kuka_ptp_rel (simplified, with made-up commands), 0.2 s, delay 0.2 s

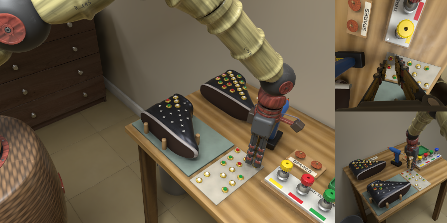R joints 15 61 1 74 0 43 -134, 744 -192 44, 1 0 -100, -87 -49 0, 24. Torso joints 265. Camera 226 -577 694, 38 68 -63, 88 -48 0

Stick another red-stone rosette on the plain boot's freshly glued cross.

PTP_REL {A1 0.04, A2 0.24, A3 -0.05, A4 -0.27, A5 0.02, A6 0.11, A7 -0.05}
